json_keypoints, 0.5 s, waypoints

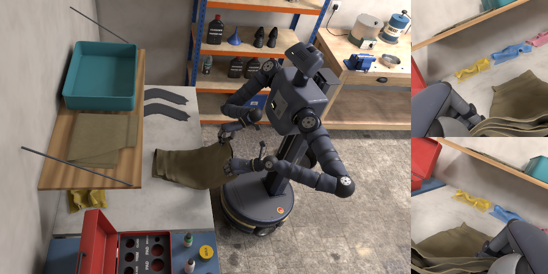R 443 97 967, 37 26 -89, 93 -13 35, 0, tips 16 38 125, 21 51 126, 4 48 126, -12 47 122, -28 49 110. L 472 251 967, 27 -36 -89, -92 17 -34, 0, tips 15 -35 125, 21 -51 126, 2 -49 126, -12 -47 122, -28 -49 110. Base. Camera 1001 1087 2204, -28 -62 -73, -95 28 13
{"right": {"points": [399.0, 66.2, 1074.4, 434.0, 98.6, 963.8, 452.6, 96.0, 970.7], "thumb": [15.5, 37.7, 125.0], "index": [21.4, 50.8, 125.8], "middle": [4.0, 48.1, 126.0], "ring": [-12.4, 47.2, 122.0], "little": [-28.0, 49.2, 109.6]}, "left": {"points": [439.7, 294.8, 1074.5, 462.3, 252.8, 963.9, 480.8, 249.5, 970.8], "thumb": [14.6, -35.4, 125.5], "index": [20.9, -50.9, 125.8], "middle": [1.6, -49.2, 126.4], "ring": [-12.3, -47.3, 121.8], "little": [-27.7, -48.9, 109.6]}, "base": [0.0, 0.0, 0.000]}

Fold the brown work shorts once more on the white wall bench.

{"right": {"points": [398.7, 66.3, 1088.3, 433.9, 98.6, 977.7, 452.7, 96.0, 984.8], "thumb": [20.2, 75.2, 105.3], "index": [18.6, 28.1, 114.6], "middle": [5.4, 37.4, 119.8], "ring": [-12.4, 47.6, 122.0], "little": [-27.9, 50.1, 109.6]}, "left": {"points": [439.7, 294.8, 1088.5, 462.3, 252.8, 977.9, 480.8, 249.5, 984.8], "thumb": [20.2, -75.1, 105.8], "index": [18.4, -29.6, 115.7], "middle": [5.6, -37.1, 119.7], "ring": [-12.3, -48.1, 121.8], "little": [-27.1, -49.5, 109.5]}, "base": [0.2, 0.0, 0.000]}
